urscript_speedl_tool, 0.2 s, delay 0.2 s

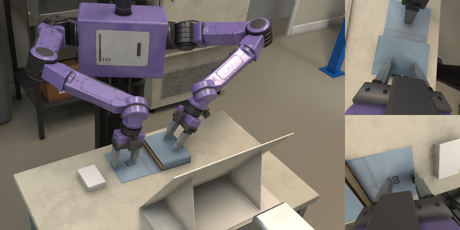R -68 990 1086, -13 99 -7, -87 -15 -47, 61. L 95 960 1177, -44 87 -24, -48 0 88, 56. Camera 1010, 6 58 81, 100 -10 0

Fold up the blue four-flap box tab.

speedl(in_tool([-0.001, 0.029, -0.038, 0.11, 0.00, -0.31]), a=5) # right
rq_move(91) # right
speedl(in_tool([0.000, 0.000, 0.000, 0.00, 0.00, 0.00]), a=5) # left
rq_move(103) # left
